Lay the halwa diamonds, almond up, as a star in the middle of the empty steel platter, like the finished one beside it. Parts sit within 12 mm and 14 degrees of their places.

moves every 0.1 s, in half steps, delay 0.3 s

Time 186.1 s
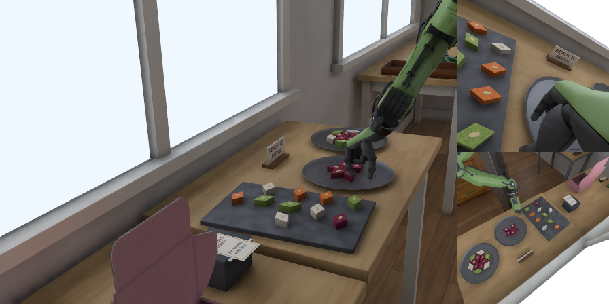C520 R584635569506599488434513574027t515518625i515576626m507544574r490540566e645545599

R468500430500462504500
R465500431502462505500
R464500433501462507500
R464500437503462508500
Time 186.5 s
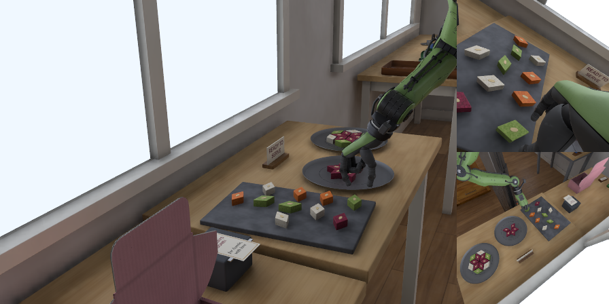C520 R579635554509599487416515553027t515518625i515576626m507544574r490540566e650557591

R463502439504462509500
R462504441506464510500
R464506442506466510500
R469508451506470510500
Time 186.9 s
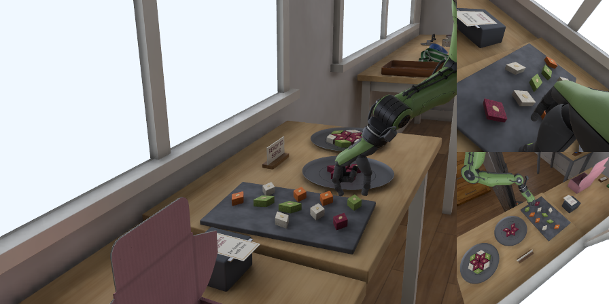C520 R571635541508599491405510529027t515518625i515576626m507544574r490540566e652569579

R476510463505476507500
R487508478504486506500
hold
hold
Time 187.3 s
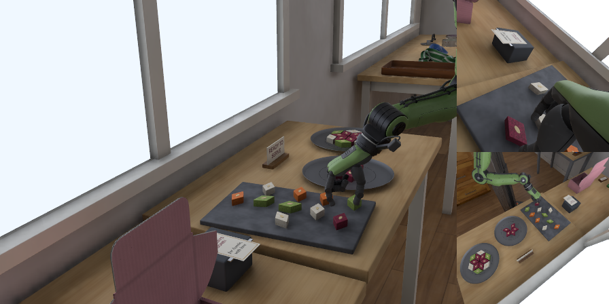C520 R563636529502600497400502503027t515518625i515576626m507544574r490540566e652580564

hold
hold
R500524500500500500500
R501546503498498499500t500506500i500495500
